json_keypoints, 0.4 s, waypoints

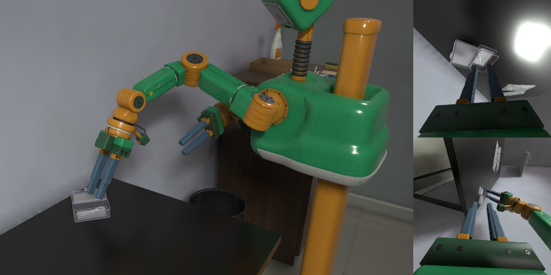R 258 227 111, 13 92 -36, 7 36 93, 22. L 332 474 54, 3 49 -87, -100 7 0, 22. Camera -305 1036 519, 49 -79 -36, -84 -54 6
{"right": {"points": [241.6, 116.7, 154.8, 256.1, 219.7, 91.4, 259.1, 234.9, 130.9]}, "left": {"points": [328.1, 415.5, 158.1, 311.5, 475.8, 53.6, 353.1, 472.9, 53.7]}}

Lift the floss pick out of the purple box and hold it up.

{"right": {"points": [241.1, 116.3, 155.0, 255.8, 219.4, 91.8, 258.8, 234.4, 131.0]}, "left": {"points": [329.8, 418.5, 155.7, 318.2, 478.6, 51.3, 348.9, 476.5, 51.2]}}
